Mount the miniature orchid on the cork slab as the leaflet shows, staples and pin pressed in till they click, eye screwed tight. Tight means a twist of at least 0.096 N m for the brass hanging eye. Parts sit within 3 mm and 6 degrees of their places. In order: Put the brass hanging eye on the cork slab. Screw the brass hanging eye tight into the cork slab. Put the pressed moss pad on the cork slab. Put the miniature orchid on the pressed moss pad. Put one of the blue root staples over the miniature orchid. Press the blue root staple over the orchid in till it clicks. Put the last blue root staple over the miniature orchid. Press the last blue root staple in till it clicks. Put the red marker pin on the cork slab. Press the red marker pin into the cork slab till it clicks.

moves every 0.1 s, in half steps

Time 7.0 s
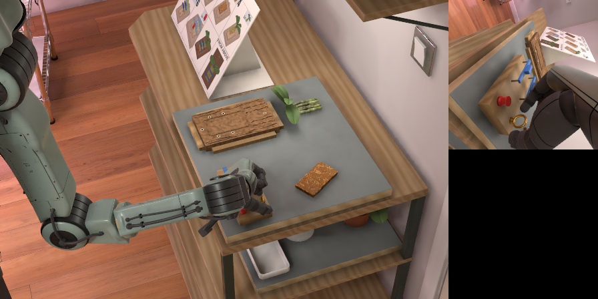C546 R507828527557580520468500595022t519528649i520584650m508552590r486548580e405802493

hold
hold
Rt500502500i500498500
Rt500506500i500495500
hold
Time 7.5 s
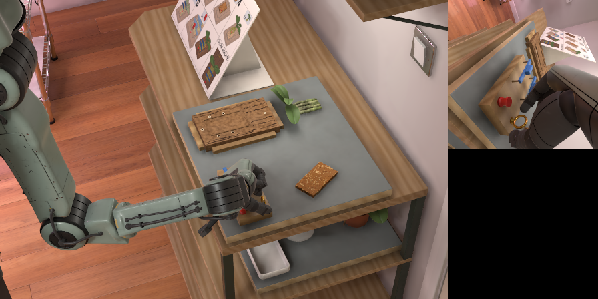C546 R507828527557580519468500595019t519529649i520583650m508552590r486548580e405802493

Rt500505500i500495500
Rt500505500i500495500
Ri500495500
Rt500499500i500497500
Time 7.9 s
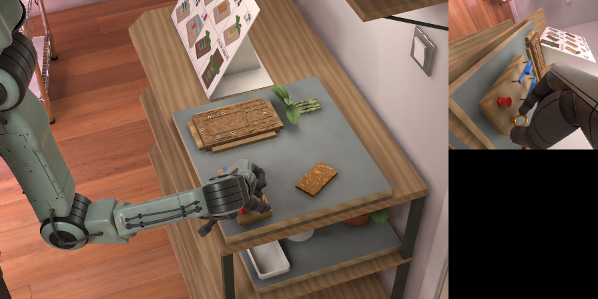C546 R507828527557580519468500595012t519534649i520578651m508552590r486548580e405802493

Rt501503499i501496499m500500499r500500499
R500498500t501505498i501495498m500500496r500500496
R500488500t501508498i501494498
R502476501m500500496r500500496
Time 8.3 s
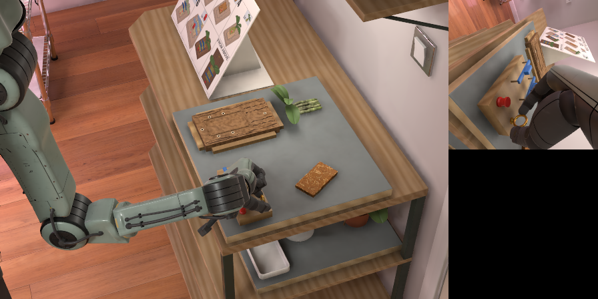C546 R507827527557580519468500595011t520535648i521577650m508552586r486548577e406802493

R501470503m500500496r500500497
R501468510t500506499m500500496r500500497
R501468527m500500496r500501497
R502470544
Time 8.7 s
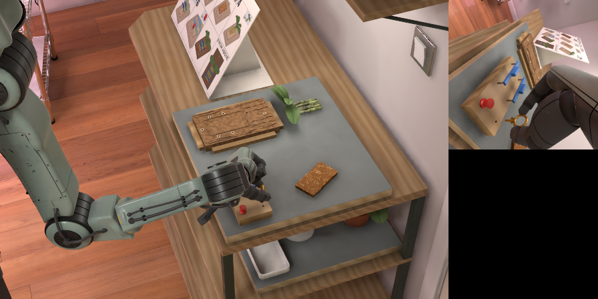C546 R507820530557580519468500595011t519535649i521577650m508553582r486549573e408802494

R504474570
R505478590
R505486604
R506492614
